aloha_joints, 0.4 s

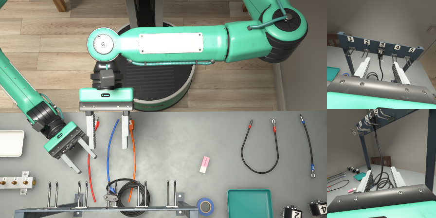R joints 37 51 -58 97 -133 -14 9, 688 -198 246, 74 66 9, 66 -75 2, 50. L joints 96 9 -88 101 -152 88 88, 674 -88 481, 93 -6 -37, -6 -100 0, 60. Torso joints 744. Camera 777 19 1112, -26 3 -96, 7 100 1
[1.684, 0.165, -1.544, 1.757, -2.647, 1.544, 1.537, 0.55, 0.640, 0.893, -1.015, 1.693, -2.314, -0.246, 0.157, 0.46, 0.744]

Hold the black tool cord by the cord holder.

done
